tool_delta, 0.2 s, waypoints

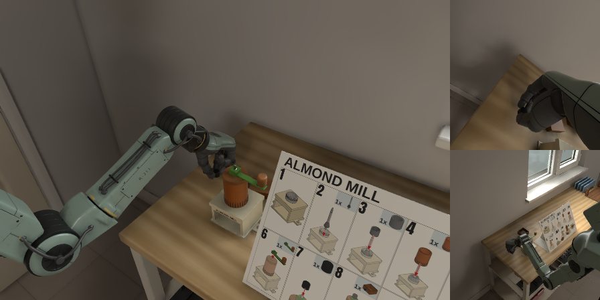R -66 683 776, 0 100 0, 66 0 75, 11, tips 20 40 149, 31 70 150, 8 71 151, -13 48 73. Camera 727, -4 62 78, 100 6 0

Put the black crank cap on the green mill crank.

R454477425500500512489t500513497i499495499m500492497r500502496
